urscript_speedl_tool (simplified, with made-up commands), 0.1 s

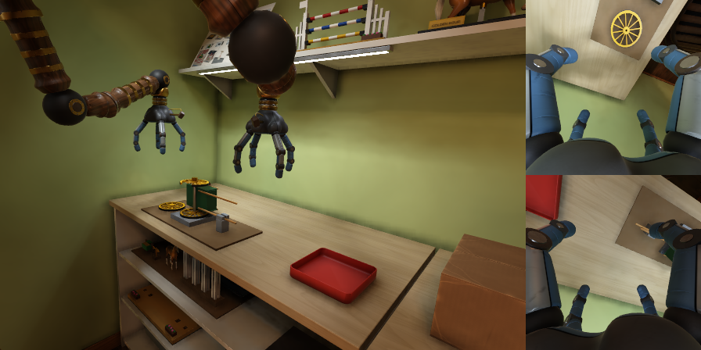R 13 148 899, 0 100 0, -45 0 89, 163, tips 0 -93 179, 89 0 179, 0 89 179, -89 0 179. L -439 138 1223, 0 100 0, 42 0 -91, 162, tips 0 93 179, 89 0 179, 0 -89 179, -89 0 179. Base. Camera 1185, 1 19 98, 100 -5 0

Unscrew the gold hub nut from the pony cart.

right: speedl(in_tool([-0.034, -0.042, 0.071, -0.02, 0.00, 0.65]), a=5)
right: rq_move(62)
right: set_thumb([0.000, 0.036, 0.000])
right: set_index([-0.036, 0.000, 0.000])
right: set_middle([0.000, -0.037, 0.000])
right: set_ring([0.037, 0.000, 0.000])
left: speedl(in_tool([0.068, 0.126, 0.031, 0.02, 0.01, 0.69]), a=5)
left: rq_move(63)
left: set_thumb([0.000, -0.026, 0.000])
left: set_index([-0.038, 0.000, 0.000])
left: set_middle([0.000, 0.038, 0.000])
left: set_ring([0.038, 0.000, 0.000])
set_base([0.000, 0.000, 0.00])
